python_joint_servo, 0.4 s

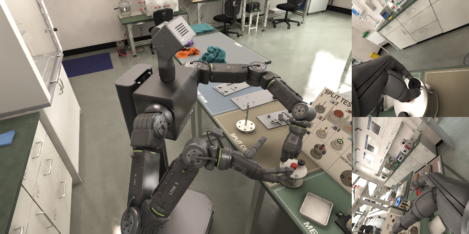R joints 16 54 19 142 49 -67 132, 476 -274 408, 69 72 5, 71 -65 -27, 81, tips 13 -10 103, 18 89 104, 3 90 105, -11 90 102, -24 88 86. L joints 86 26 -96 75 122 -62 -63, 539 22 112, -1 0 -100, 20 98 0, 12, tips 14 -22 104, 13 -55 105, 6 -38 53, -9 -36 47, -18 -35 43. Torso joints 743. Base. Camera 434 -729 852, -36 72 -60, 92 39 -8
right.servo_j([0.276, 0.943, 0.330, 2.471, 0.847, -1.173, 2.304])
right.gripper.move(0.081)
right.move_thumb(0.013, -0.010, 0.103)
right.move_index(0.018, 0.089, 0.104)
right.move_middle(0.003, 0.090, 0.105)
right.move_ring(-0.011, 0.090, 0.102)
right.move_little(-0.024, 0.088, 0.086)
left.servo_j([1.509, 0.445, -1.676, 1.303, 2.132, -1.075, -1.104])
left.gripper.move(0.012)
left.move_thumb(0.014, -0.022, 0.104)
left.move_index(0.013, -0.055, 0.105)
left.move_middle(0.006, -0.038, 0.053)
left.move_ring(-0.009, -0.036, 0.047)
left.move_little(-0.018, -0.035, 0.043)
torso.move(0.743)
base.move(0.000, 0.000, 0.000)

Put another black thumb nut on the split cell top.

right.servo_j([0.273, 0.941, 0.332, 2.470, 0.848, -1.171, 2.302])
left.servo_j([1.505, 0.438, -1.671, 1.295, 2.131, -1.075, -1.113])
left.gripper.move(0.000)
left.move_thumb(0.015, -0.034, 0.101)
left.move_index(0.014, -0.044, 0.102)
left.move_middle(0.005, -0.037, 0.053)
